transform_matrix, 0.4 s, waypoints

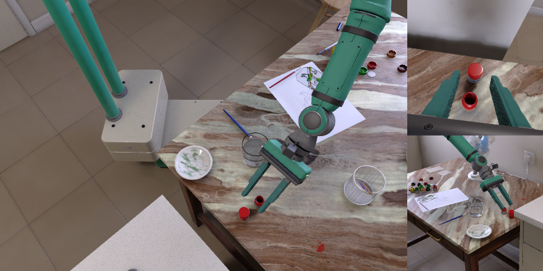R 193 -621 61, -53 -52 -67, -70 71 0, 52. Camera 137 -945 944, -9 51 -85, 100 6 -7
matrix: -0.478 -0.701 -0.529 0.193 -0.472 0.713 -0.518 -0.621 0.741 0.002 -0.672 0.061; gripper: 0.052

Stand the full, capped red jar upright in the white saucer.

matrix: -0.478 -0.702 -0.528 0.163 -0.473 0.712 -0.519 -0.650 0.740 0.002 -0.672 0.025
